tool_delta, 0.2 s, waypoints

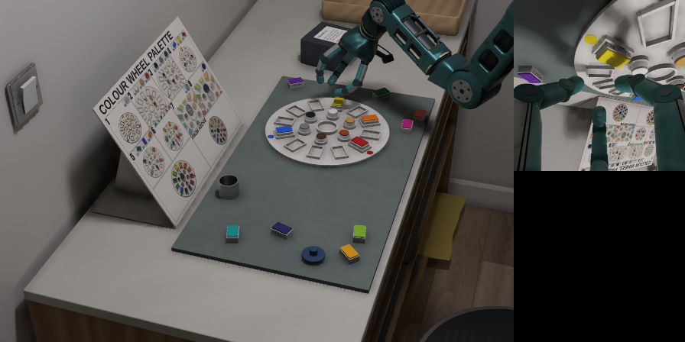R 154 1044 1808, -57 81 -15, -18 -30 -94, 42, tips 0 -29 152, 26 15 153, -25 14 152. Base. Camera 1121, -1 58 81, 100 3 0

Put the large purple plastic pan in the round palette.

R462471512501503497501i500500500m500500500 B500500500
